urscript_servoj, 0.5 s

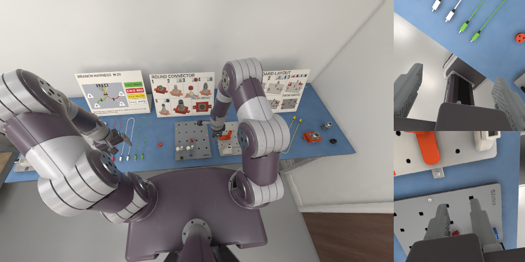R joints -8 35 28 108 -6 9 104, 382 -144 124, 0 -2 -100, -100 1 0, 30. L joints 32 7 37 114 0 22 -6, 306 345 226, 0 0 -100, 45 -89 0, 94. Torso joints 878. Base. Camera 8 -5 874, 49 -5 -87, -9 -100 0
servoj([-0.1475, 0.6133, 0.4872, 1.8884, -0.0978, 0.1554, 1.8203]) # right
rq_move(174) # right
servoj([0.5645, 0.1186, 0.6476, 1.9829, -0.0030, 0.3914, -0.0979]) # left
rq_move(0) # left
set_torso([0.878])
set_base([0.000, 0.000, 0.0000])

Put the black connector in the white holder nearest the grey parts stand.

servoj([-0.6024, 0.6244, 0.5168, 1.8540, -0.0445, 0.1438, 2.2170]) # right
rq_move(183) # right
servoj([0.5650, 0.1194, 0.6472, 1.9821, 0.0000, 0.3920, -0.1011]) # left
